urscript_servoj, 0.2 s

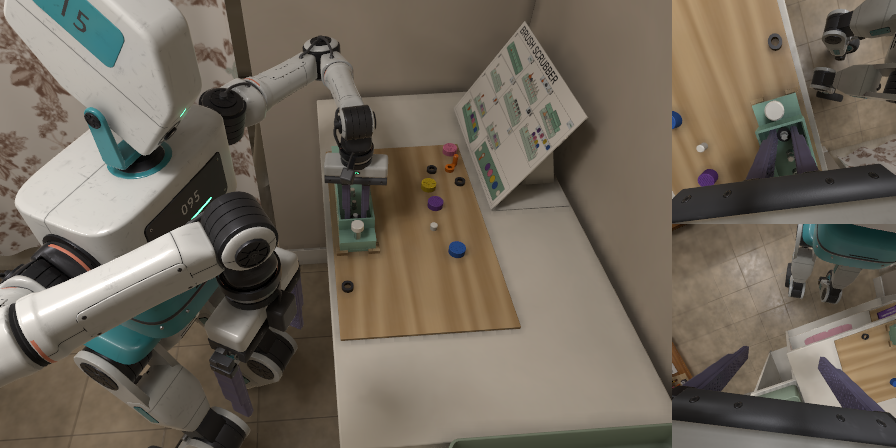R joints 142 38 -113 98 -49 96 -126, 400 -184 284, 0 0 -100, 0 100 0, 128. L joints 75 79 -70 134 -88 96 -15, 314 307 57, 0 0 -100, -94 -35 0, 25. Torso joints 275. Base. Camera 641 -458 926, -30 61 -73, 91 42 -2
servoj([2.4815, 0.6551, -1.9795, 1.7099, -0.8601, 1.6794, -2.1959]) # right
rq_move(0) # right
servoj([1.3062, 1.3768, -1.2217, 2.3462, -1.5409, 1.6686, -0.2549]) # left
rq_move(206) # left
set_torso([0.275])
set_base([0.000, 0.000, 0.0000])

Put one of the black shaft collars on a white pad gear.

servoj([1.3065, 1.3776, -1.2210, 2.3482, -1.5415, 1.6686, -0.2537]) # left
rq_move(255) # left
